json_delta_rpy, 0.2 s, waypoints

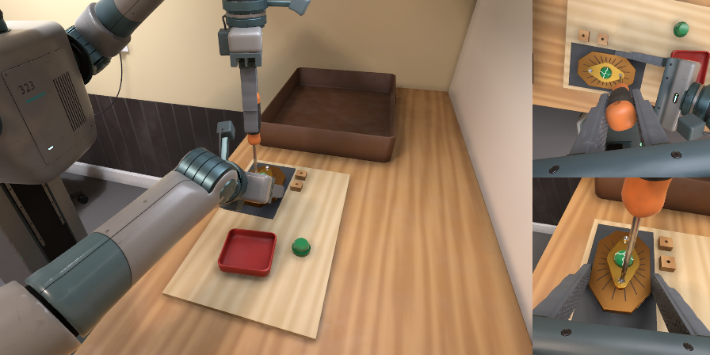R 583 -67 829, 16 76 -63, 98 -20 0, 88. L 579 -74 993, 0 0 -100, 11 -99 0, 33. Base. Camera 674 -622 1256, -10 81 -58, 99 11 -2

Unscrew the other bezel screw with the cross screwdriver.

{"right": {"position": {"x": 0.5, "y": 0.6, "z": 0.3}, "rotation": {"roll": 0.9, "pitch": -0.3, "yaw": -0.1}, "grip": 0.61}, "left": {"position": {"x": 0.5, "y": 1.9, "z": 0.1}, "rotation": {"roll": 0.0, "pitch": 0.1, "yaw": -59.9}, "grip": 0.00}, "base": {"forward": -0.4, "left": -0.5, "turn_left": 0.0}}
